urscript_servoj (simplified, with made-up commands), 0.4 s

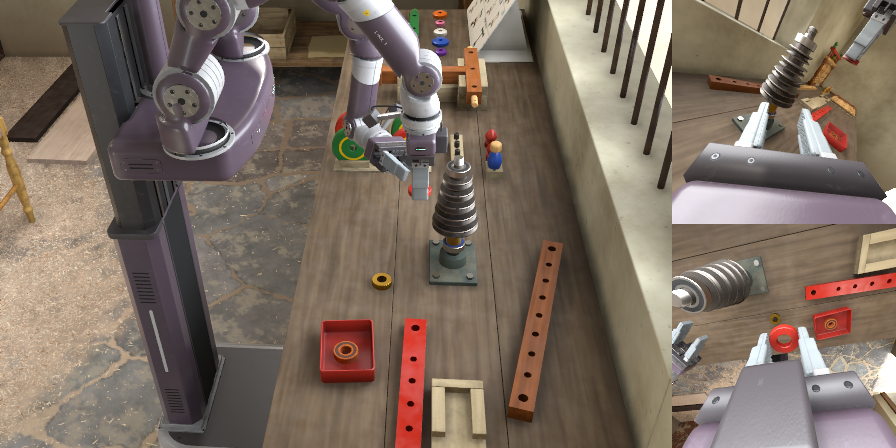R joints -1 22 30 92 -1 36 1, 458 -186 1084, 1 0 -100, 1 -100 0, 40. L joints 10 65 57 66 -65 -90 -170, 442 52 954, 58 -82 -5, -77 -56 30, 42. Torso joints 863. Base. Camera 447 -1319 1869, -10 79 -61, 99 9 -5
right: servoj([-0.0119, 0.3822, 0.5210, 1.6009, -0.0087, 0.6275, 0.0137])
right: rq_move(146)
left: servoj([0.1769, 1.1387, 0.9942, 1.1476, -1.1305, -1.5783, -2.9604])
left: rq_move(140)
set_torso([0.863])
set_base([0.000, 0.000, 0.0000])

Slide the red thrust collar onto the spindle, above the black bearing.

right: servoj([-0.1748, 0.5447, 0.4060, 1.3774, 0.0032, 0.8095, -0.0017])
right: rq_move(173)
left: servoj([0.1767, 1.1376, 0.9948, 1.1487, -1.1299, -1.5778, -2.9610])
set_base([0.000, 0.000, -0.0004])
